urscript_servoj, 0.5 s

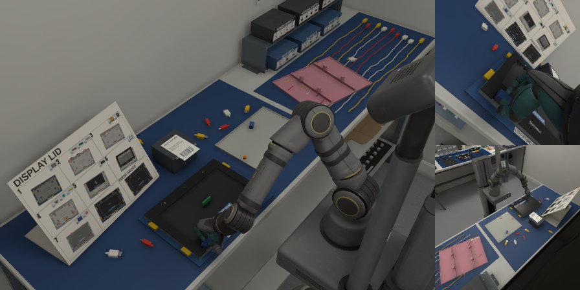R joints -4 32 61 122 -84 57 117, 344 302 37, 0 0 -100, 100 -1 0, 6, tips 15 26 90, 15 50 92, 5 38 53. Torso joints 537. Base. Camera -203 887 1169, 48 -55 -68, -76 -65 0
servoj([-0.0637, 0.5552, 1.0663, 2.1250, -1.4619, 0.9951, 2.0447])
rq_move(238)
set_thumb([0.015, 0.026, 0.090])
set_index([0.015, 0.050, 0.092])
set_middle([0.005, 0.038, 0.053])
set_torso([0.537])
set_base([0.000, 0.000, 0.0000])

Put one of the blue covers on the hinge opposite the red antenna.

servoj([-0.0837, 0.5764, 1.0408, 2.1304, -1.4943, 0.9925, 2.0745])
rq_move(255)
set_thumb([0.015, 0.032, 0.088])
set_index([0.016, 0.045, 0.089])
